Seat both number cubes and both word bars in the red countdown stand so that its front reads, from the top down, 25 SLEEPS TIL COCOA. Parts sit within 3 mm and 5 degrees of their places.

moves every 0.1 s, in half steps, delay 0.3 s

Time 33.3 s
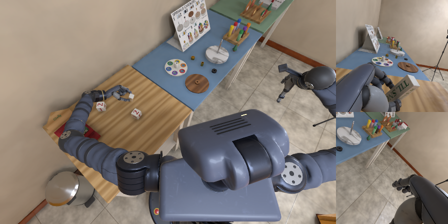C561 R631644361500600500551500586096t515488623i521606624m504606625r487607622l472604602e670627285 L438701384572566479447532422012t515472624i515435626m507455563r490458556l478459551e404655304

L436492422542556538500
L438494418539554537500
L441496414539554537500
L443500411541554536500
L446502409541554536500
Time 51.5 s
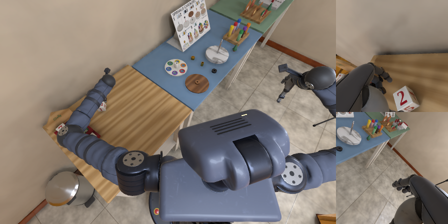C561 R631644361500600500551500586096t515488623i521606624m504606625r487607622l472604602e670627285 L397706384493600500599507509043t515493624i515413625m507457574r490460566l479461560e405653308

L498536501t501493500i501507500m500500498r500500498l500500498
L500526500t500494500i500508500m499500500r500500501l499500500
L500516500i500505500r500500501l500500501
L499508498t500497500i500505500m500500501
Lt500497500
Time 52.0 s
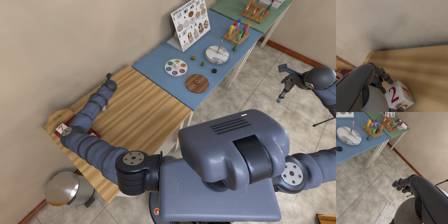C561 R631644361500600500551500586096t515488623i521606624m504606625r487607622l472604602e670627285 L397716384493600500599507508030t515484624i515423625m506457573r490460565l479461558e407657308

Lt500496500i500501500
L500500500t500497500i500503500
Lt500493499i500508499m500500498r500500498l500500498
Lt500490498i501513498m500500497r500500497
Li501512498m500500497l501500497
L500492500t501487498i502513497m500500497r500500497
L498480497m500500497r500500497l501499497
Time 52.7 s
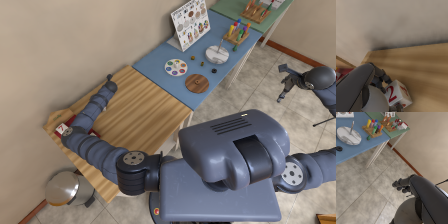C561 R631644361500600500551500586096t515488623i521606624m504606625r487607622l472604602e670627285 L397717384493600500599507508025t515482624i515426626m506457571r490460564l479461558e407657308

L493460485501506502500i501512498m500500497r500500497
L485442472502514503500
L473428448501526506500t501487498m500500497r500500497l500500498
L463422429502536508500
L454424413502542508500t501488498m500500497r499499497l500500498
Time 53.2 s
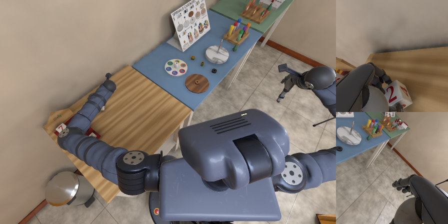C561 R631644361500600500551500586096t515488623i521606624m504606625r487607622l472604602e670627285 L395709381492600501600508503025t515482624i515427625m506457567r491460560l479460555e403653303

L450428406502546511500
L449440402503550512500t501489498i502511498m500499498l500499499e493370354
L453456404502548511500r500499499l500499499
L460480419502540508500m500498499l500499499
L471502441501530506500t500488498i501512498r500498499l500499499
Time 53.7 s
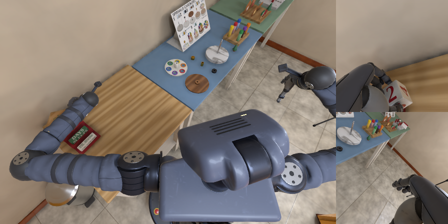C561 R631644361500600500551500586096t515488623i521606624m504606625r487607622l472604602e670626285 L382689358483598508591519463025t515482624i515427625m506456564r490459557l479460552e394625269

L483512468501516502500
L493516488500506500500
L496510498t501488498
hold
L500500500
